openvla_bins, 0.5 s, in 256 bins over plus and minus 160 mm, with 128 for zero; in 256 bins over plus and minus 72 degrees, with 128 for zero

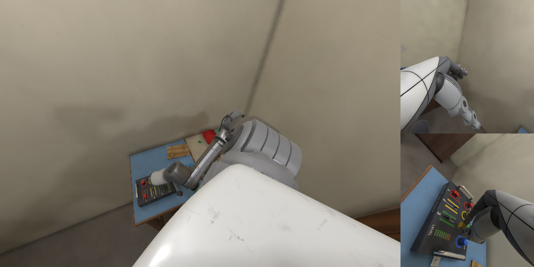R -209 261 734, -6 34 94, -99 12 -11, 1, tips 16 38 134, 17 61 135, 7 49 67, -11 46 60. L -417 271 -159, -13 -9 99, 99 2 13, 104, tips 9 10 133, 25 -112 135, 7 -113 135, -11 -113 131. Base. Head -58 47. Camera 823, 0 -68 -74

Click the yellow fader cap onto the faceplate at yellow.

82 157 130 128 114 112 0 128 128 128 128 128 128 128 128 128 128 128 128 128 128 128 128 128 128 255 128 128 128 128 128 128 128 128 128 128 128 128 128 128 128 128 128
